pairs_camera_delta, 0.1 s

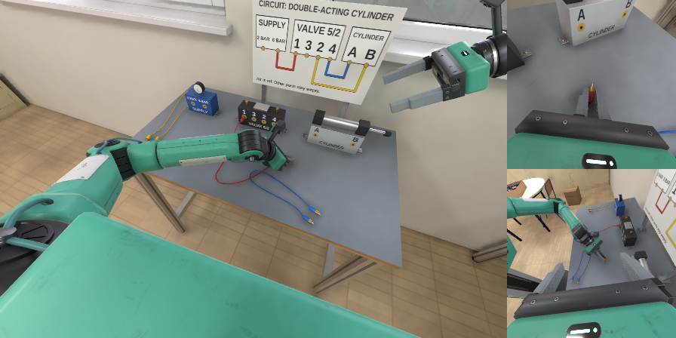R 294 -165 419, -80 18 58, 29 -73 62, 110. L 128 -35 725, 66 16 73, 44 71 -55, 12. Base. Camera 570, 0 -62 -79

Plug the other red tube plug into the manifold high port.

R: position x=+0 y=+0 z=+0 rotation rx=+0.0 ry=+0.1 rz=-0.1 | L: position x=-19 y=-26 z=-19 rotation rx=-0.1 ry=-1.6 rz=-1.9 grip=-12 | base forward=+0 left=+0 turn_left=+0.0
